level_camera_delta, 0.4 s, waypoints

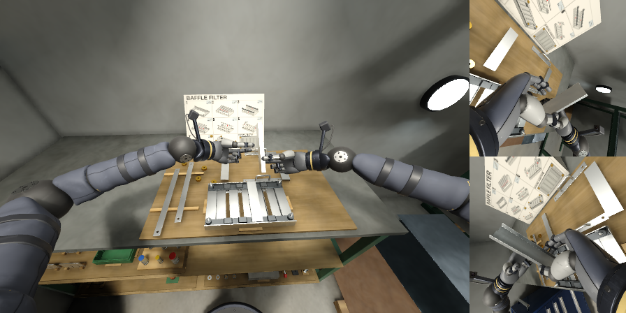R 100 357 403, -100 0 -5, -4 71 71, 30, tips 15 24 124, 24 69 126, 6 69 125, -11 42 56, -22 42 51. L 48 325 430, 100 0 6, 4 -71 -71, 50, tips 15 -14 124, 24 -79 125, 6 -79 125, -9 -41 66, -21 -39 60. Base. Camera 1401, 0 65 76, 100 0 0

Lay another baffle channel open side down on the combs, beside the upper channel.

R500500500500500500485t503529490i498484495m499486495r500500500l501499501 L532501502500498498499t500500500i500500500m500500500r500500499l500500500 B500500500
